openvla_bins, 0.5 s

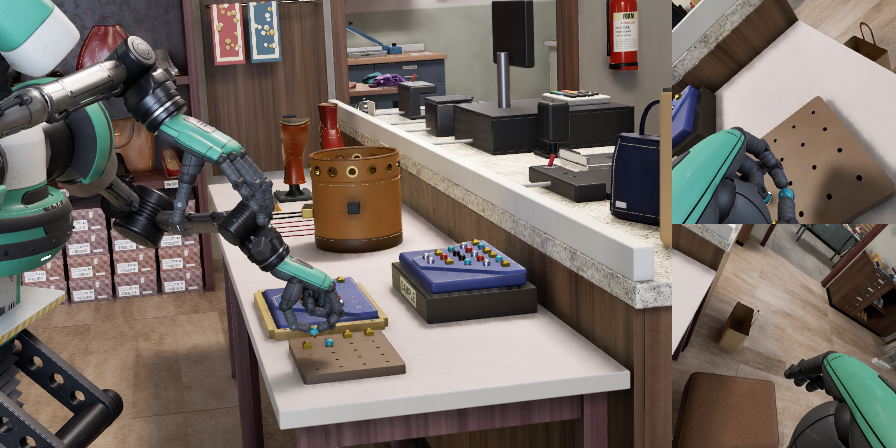R -147 -11 1433, 6 98 20, 99 -2 -16, 96, tips 15 -12 123, 21 106 124, 4 106 125, -13 107 122, -28 104 102. L -34 180 1835, 6 98 19, -98 9 -15, 2, tips 18 -33 107, 19 -57 109, 7 -44 65, -10 -41 57, -21 -41 52. Camera 590, -6 -98 -20

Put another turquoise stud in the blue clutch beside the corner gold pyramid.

128 128 128 128 128 128 255 128 128 128 128 128 128 128 128 128 128 128 128 128 128 128 139 110 214 128 128 129 0 128 128 128 128 128 128 128 127 127 127 127 128 128 127 127
